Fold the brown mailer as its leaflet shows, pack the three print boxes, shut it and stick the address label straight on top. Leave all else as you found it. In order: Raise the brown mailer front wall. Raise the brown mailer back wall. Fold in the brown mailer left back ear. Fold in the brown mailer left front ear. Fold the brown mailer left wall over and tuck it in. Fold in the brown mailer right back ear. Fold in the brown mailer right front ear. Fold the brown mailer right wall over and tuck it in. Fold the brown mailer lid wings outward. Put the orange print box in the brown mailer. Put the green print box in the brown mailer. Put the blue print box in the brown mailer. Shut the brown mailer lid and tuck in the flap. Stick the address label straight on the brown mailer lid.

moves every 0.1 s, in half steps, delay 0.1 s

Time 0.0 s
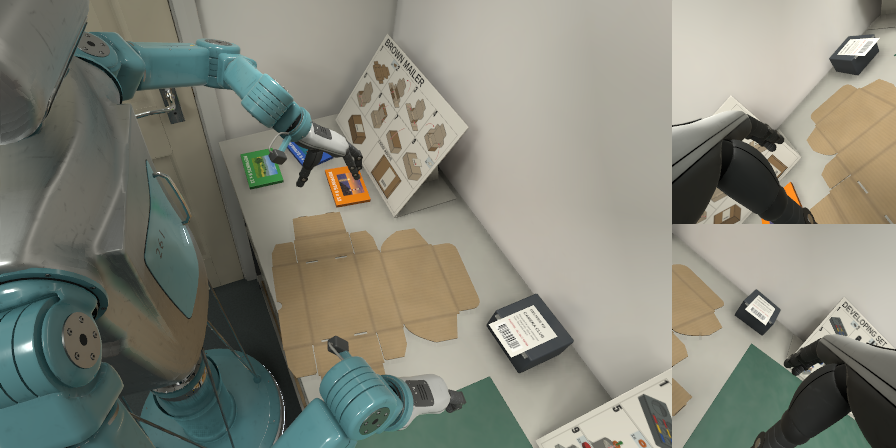C553 R537682301500600500597500524096t515488623i521606624m504606625e464666254 L504670411500600500403500476096t515512623i521394624m504394625e443641466

hold
B496498503
B485492509
B471485518
B460480525
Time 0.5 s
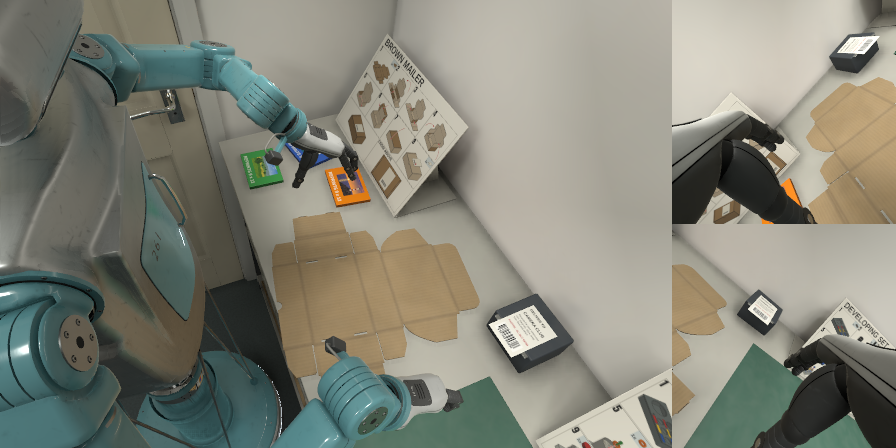C553 R536682301500600500597501526096t515488623i521606624m504606625e463666253 L500671410499600500403499474096t515512623i521394624m504394625e440641465

B454476529
B453476529
B458478526
B468483520
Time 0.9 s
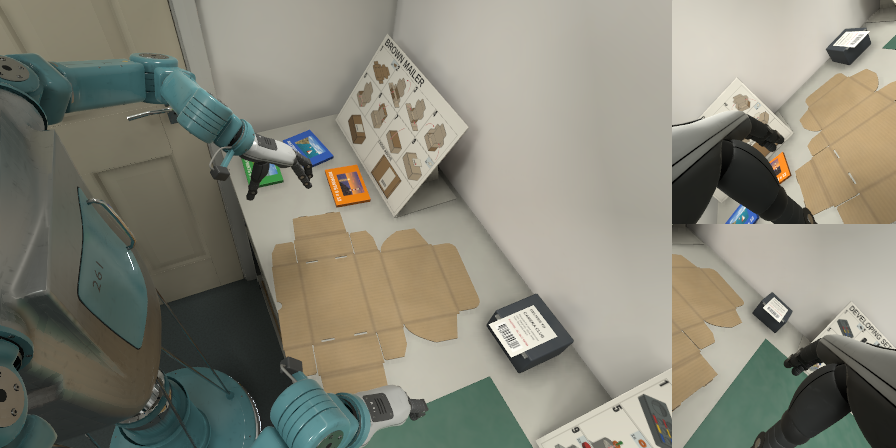C553 R520682295500600500594500535096t515488623i521606624m504606625e453666240 L474670401500600500406500465096t515512623i521394624m504394625e408641449

B481490512
hold
hold
hold
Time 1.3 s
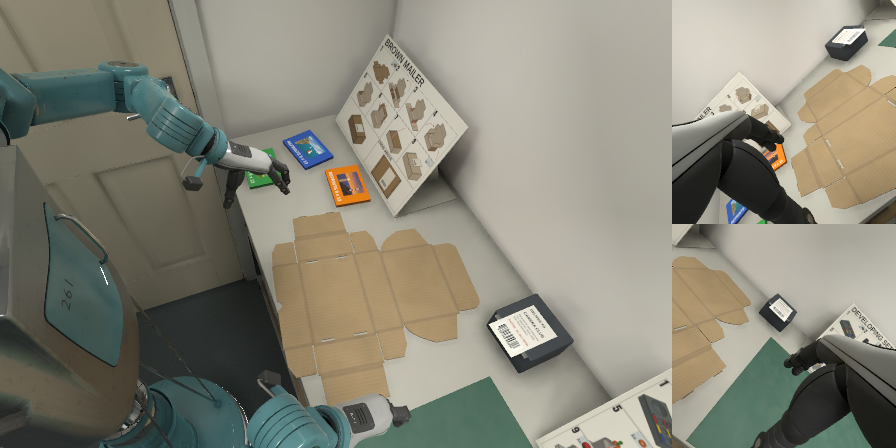C553 R518682294500600500593500537096t515488623i521606624m504606625e451666238 L469670399500600500407500463096t515512623i521394624m504394625e402641445

hold
hold
hold
hold
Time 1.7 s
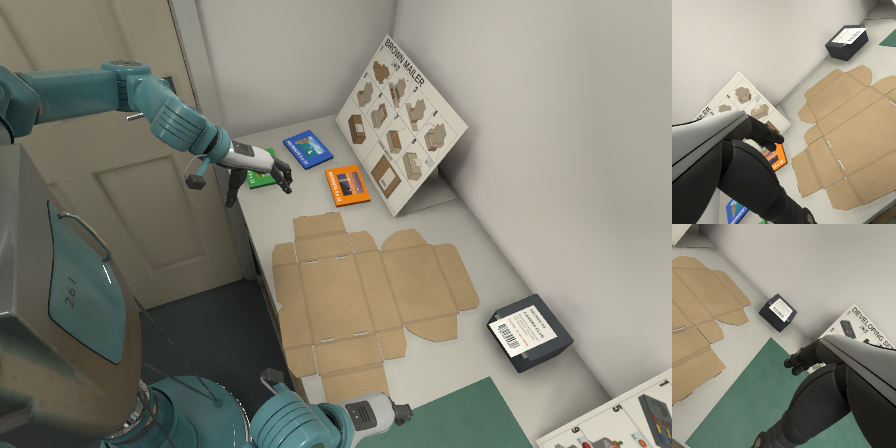C553 R518682294500600500593500537096t515488623i521606624m504606625e451666238 L469670399500600500407500463096t515512623i521394624m504394625e402641445

hold
hold
R509528527499498504500t500501501i500499501m500498500 L524532519499508502500t500499500i500501500m500502500
R520558557498496506500t500507501i500493501m500493500 L548564538498516506500m500501500
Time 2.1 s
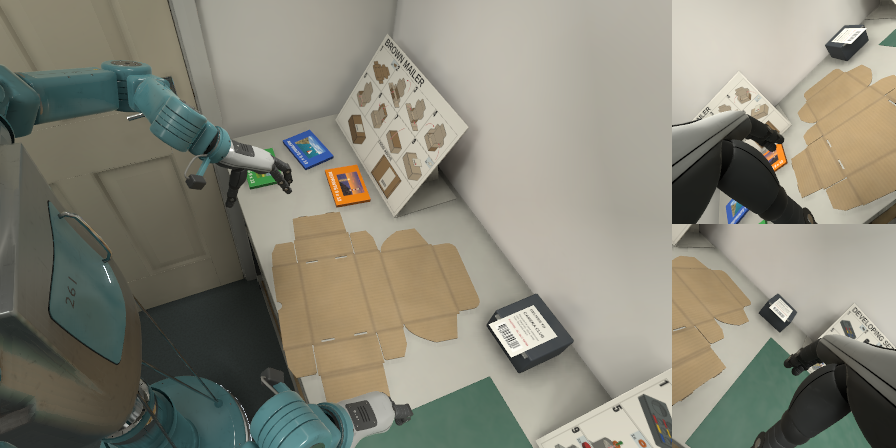C553 R518682294500600500593500537096t515488623i521606624m504606625e451666238 L470670399500600500407500464096t515512623i521394624m504394625e402641445

R524572573496496507500t500511501i500488501m500488500 L559578549498518508500t500488503i500508502m500506500
R523570570496496507500t500514501i500487501m500488500 L560576547498518506500t500497501i500503501m500504500
R521570568496496507500t500506500i500495500m500495500 L558576545498518506500
R522570566498496508500t500505500i500496500m500495500 L557576544500520506500
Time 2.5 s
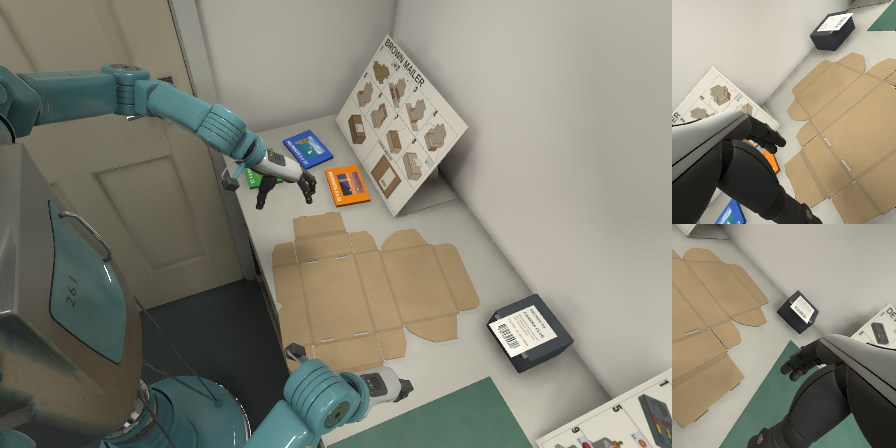C553 R522697309494600497592507540077t515501624i521592626m504594625e455670249 L482687409494600499403494476092t515506625i521399626m504399625e400643445

R523570568498496508500t500504500m500498500 L558578545500520506500
R523570568498496506500t500511500i500493500m500495500 L560578547499518504500
R523568568497496505500t500502500i500500499m500499500 L560576545499518504500
R520564563497496505500t500498500i500501500m500499500 L558576545499520504500
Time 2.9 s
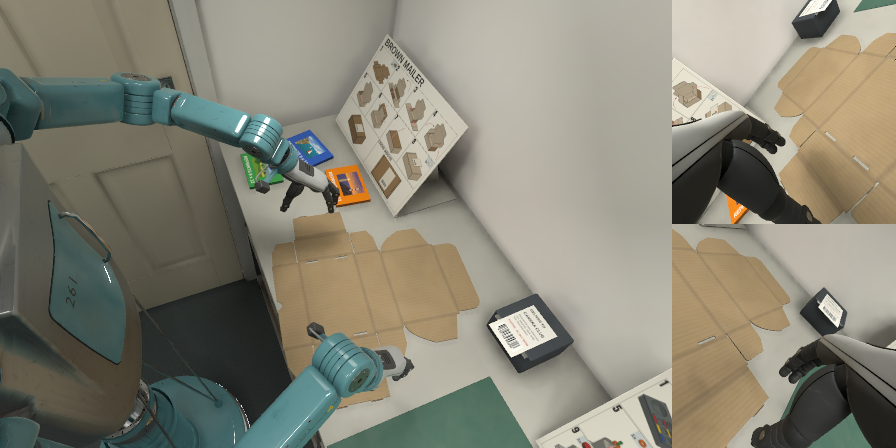C553 R527712323488599494590513542065t515509624i521587626m504590625e459671263 L494703418489599500401489490094t515508624i521399625m504399625e405646441

R512540540499498504500t500495500 L555572542498518506500
L553566541499516504500
R500500500 L538546527501512502500
L518520511
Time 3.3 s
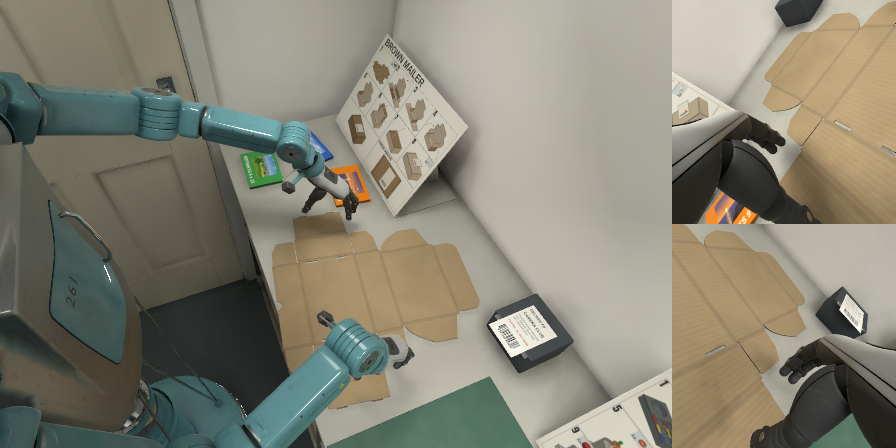C553 R529719330486599493589516543070t515505624i521589626m504590625e461669273 L504718427484599500401484502094t515508624i521399625m504399625e417647431

R500500500 L505504503
hold
hold
hold
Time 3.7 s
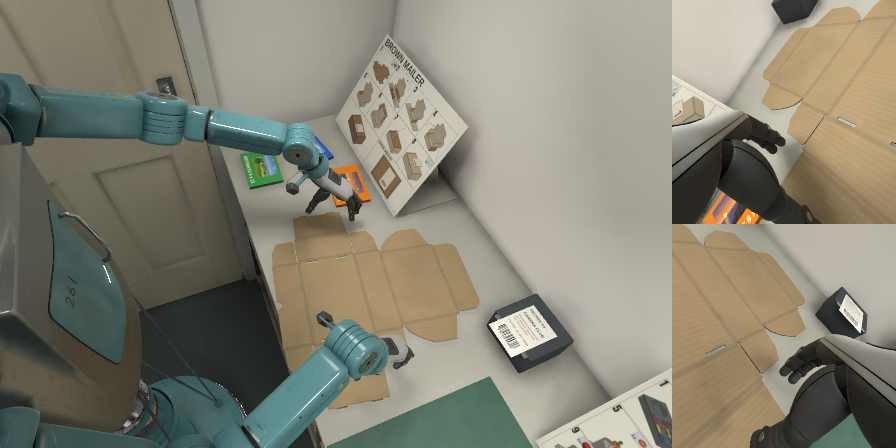C553 R529719330486599493589516543070t515504624i521589626m504590625e461669273 L506719428484599501401484504094t515508624i521399625m504399625e421647427

Le496512493
Le493522486
Le494524482
Le496522482
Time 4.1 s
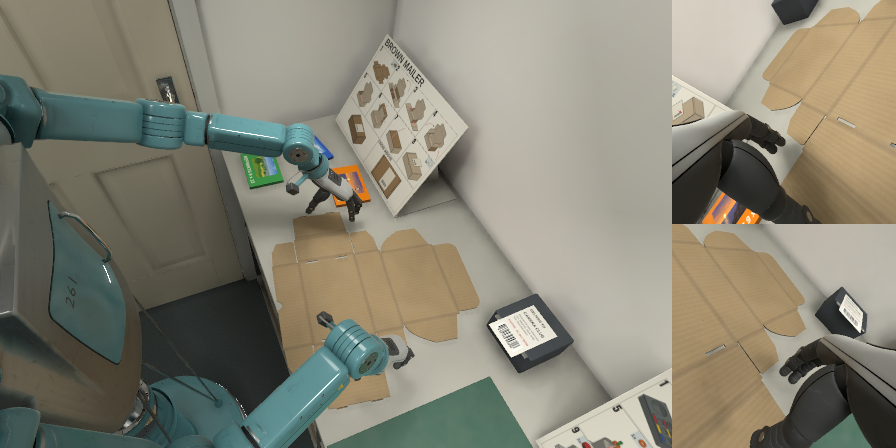C553 R529719330486599493589516543070t515504624i521589626m504590625e461669273 L506719428484599501401484503094t515508624i521399625m504399625e420649426

Le497522479
Le498520477
Le499518479
L500500500500500500500
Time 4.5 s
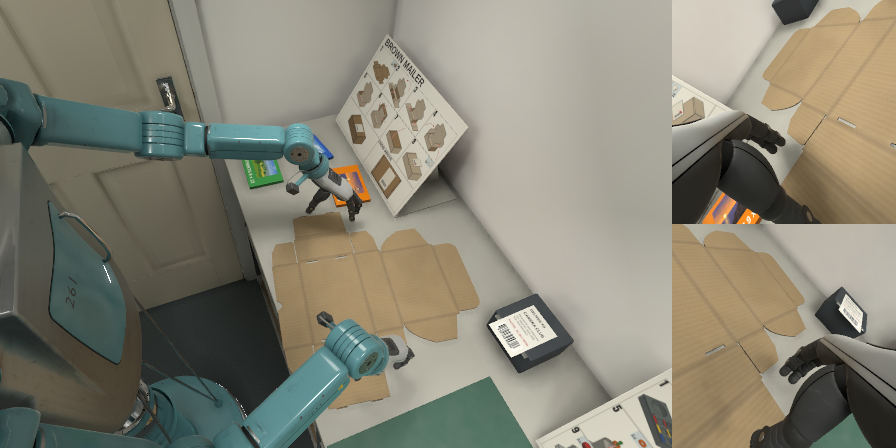C553 R529719330486599493589516543070t515504624i521589626m504590625e461669273 L506719428484599501401484504094t515508624i521399625m504399625e420655420

L500500500
hold
hold
R500504500 L500504500
R500526500 L499526502
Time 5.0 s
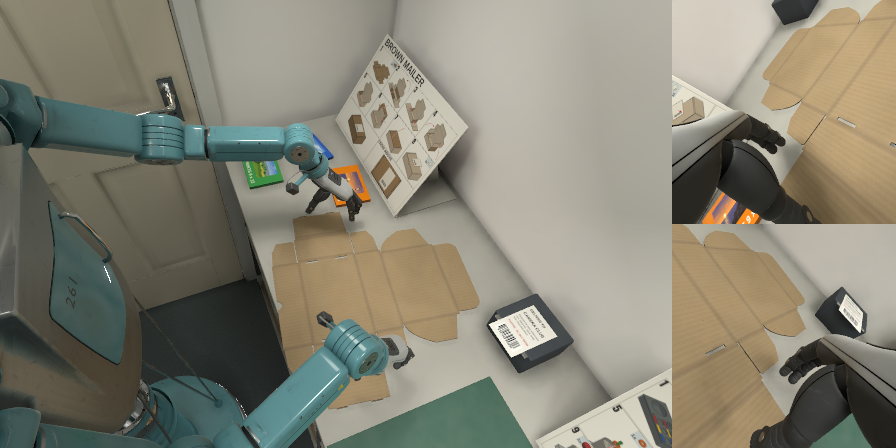C553 R529719330486599493589516543070t515504624i521589626m504590625e461669273 L506719428484599501401484504094t515508624i521399625m504399625e420655420

R500548500 L501548502
R498548499 L500548500501500498500
R496534499 L497534497
R486518496500498500500 L475518493501496498500
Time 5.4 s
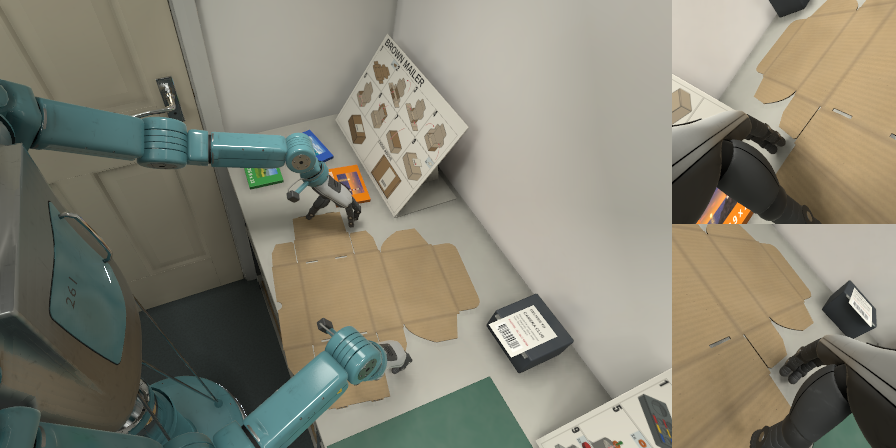C553 R529727330486599493589516543070t515504624i521589626m504590625e460670275 L506726428485599501401485504094t515508624i521399625m504399625e422655417

R477506494500496500500 L454506488499494502500
R470506490499494502500 L438506485499494504500
R470506490499492502500 L436506483499492504500
R470506490499490502500 L436506483499490502500i500501500
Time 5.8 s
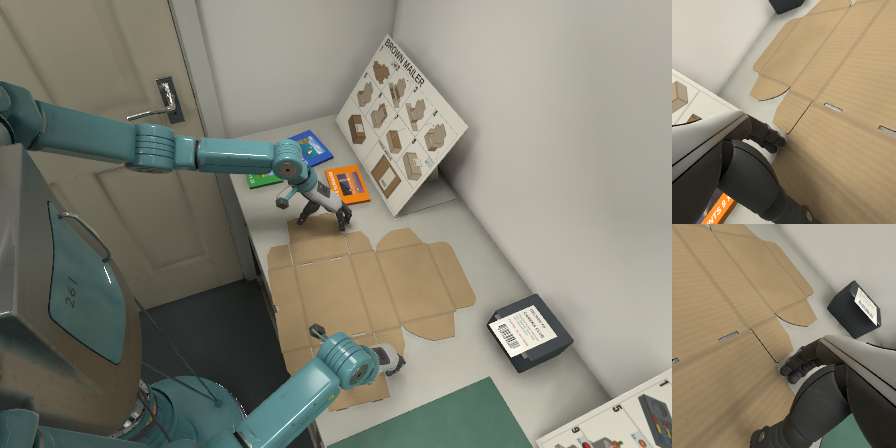C553 R525728329487599493588515546071t515504624i521591625m504590625e457673271 L497728425486599500401486500095t515508624i521398625m504397625e408664422

R468506489498490501500i500498500 L437506481499490504500m500502501
R468506489497490503500 L437504481499490504500m500503501
R470506490499488504500 L439506482499490504500
R470506488499488504500i500498500 L439506482499490504500
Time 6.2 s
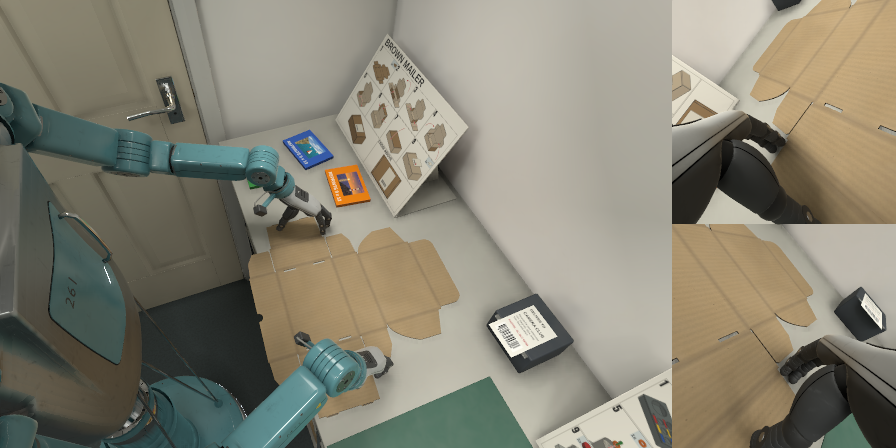C553 R519728328488599492585514551071t515504624i521590625m504590625e454674267 L486728422486599499401486493095t515508624i521399625m504397625e397668424

R472506490499488502500m500499500 L441506480499490504500m500503501
R479504492 L460506487
hold
R498504499m500499501 Lm500504500
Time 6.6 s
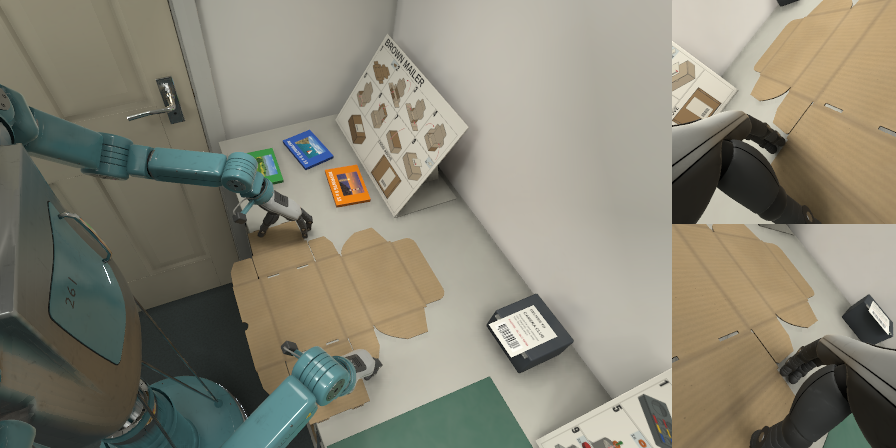C553 R515728326489599492581514558070t515504624i521589625m504590625e452675263 L476728418487599498402487487094t515508624i521399625m504398625e387671425

hold
Ri501499500
Ri501500500 Lm501502501 B493500500
Ri500501500 B485500499
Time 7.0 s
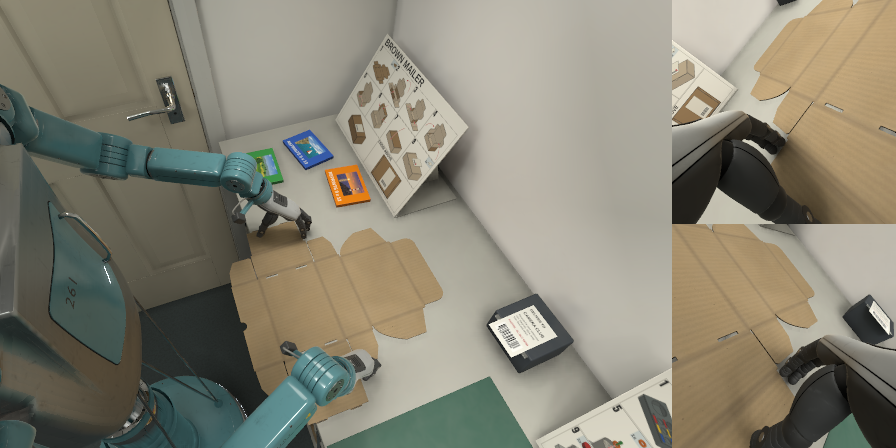C553 R515728326488599492580514558069t515504624i521588625m504589625e452675263 L475728418486599498402486487094t515508624i521399625m504400625e387671425

L490504497 B483500499
B490500500
hold
Lm500501500
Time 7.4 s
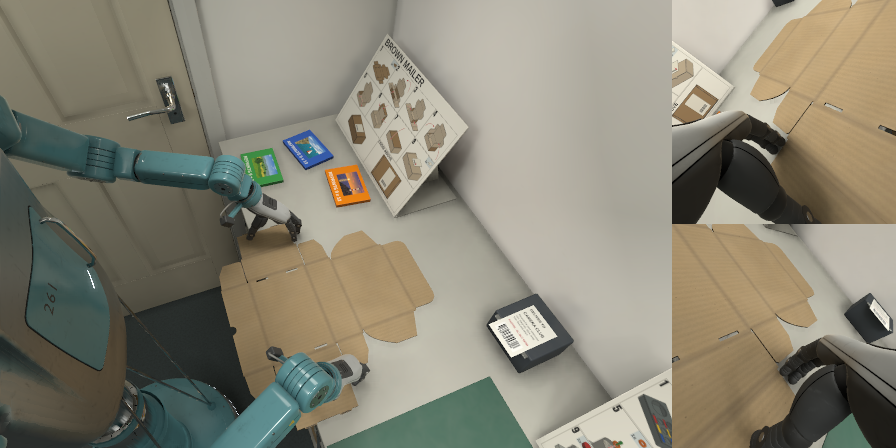C553 R508728323488599492581514558070t515504624i521589625m504589626e446675260 L469728415486599498402486487093t515508624i521399625m505400626e381671423

Rm500502500 Lm499499500
R499504498498500501500 Lm499495500
Rm500504500 Lm499495500
Ri500501500 Lm499495500
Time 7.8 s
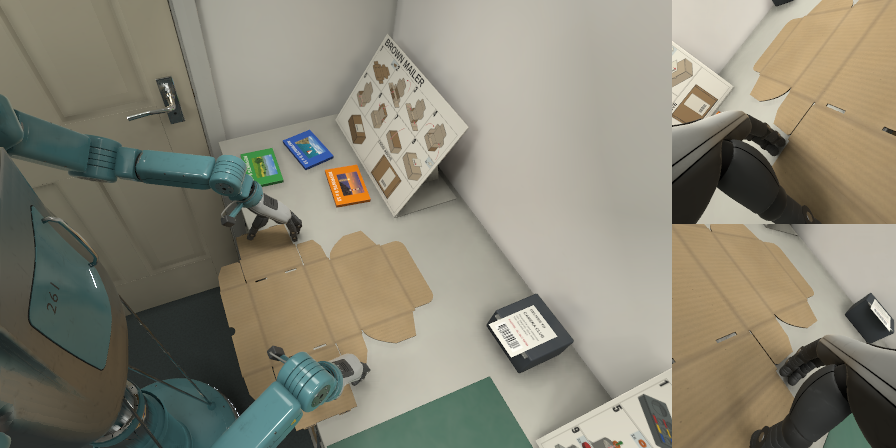C553 R509728324488599492580515558069t515504624i521589625m504588625e447675261 L470728416486599498402486488092t515508624i521399625m505403625e381671423

Rm500503500 Lm499494500
Rm500503500 Lm499493500
Rm500503500
Lm499494500
R502500501500500500500 L502500501500500500500
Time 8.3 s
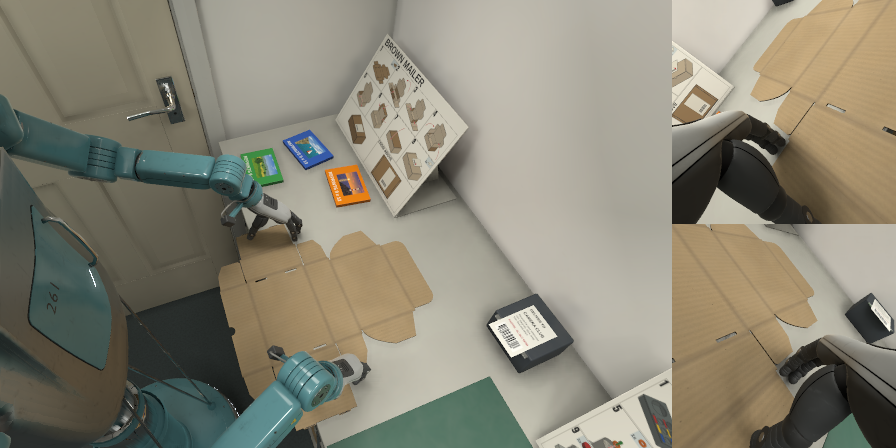C553 R509728324488599492580515558070t515504624i521589625m504590625e447675261 L470728416486599498402486488093t515508624i521399625m504400625e381671423

Re502508499 Lm499495500e499508504
R502498501m500502501e505516497 Le500516506
R500498500m500501501e507524496 L500500500m500499500e502522509
Re507530496 Lm501500500e503526511
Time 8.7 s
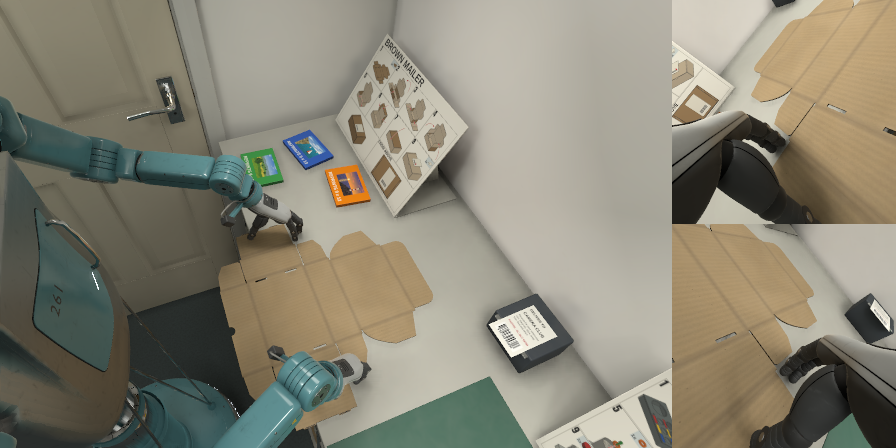C553 R509728324488599492580514558071t515504624i521590625m504591625e447677260 L470728416486599498402486488095t515508624i521399625m503396625e381673423

Ri500499500e510534494 Lm500501500e503530513
Re512534495 Le503532513
Rm500499500e511532497 Lm500502500e505530512
R500502500e509530498 Le506526510
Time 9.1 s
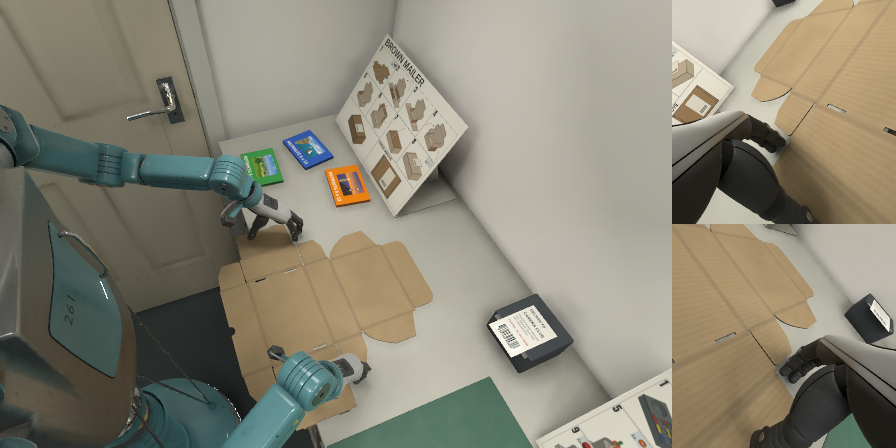C553 R509728324488599492580514558071t515504624i521589625m504591626e449685259 L470728416486599498402486488095t515508624i521399625m504396625e381681426

Re508524500 L500500500m501503500e504520507
L500502500e503514505
Rm500499500
hold
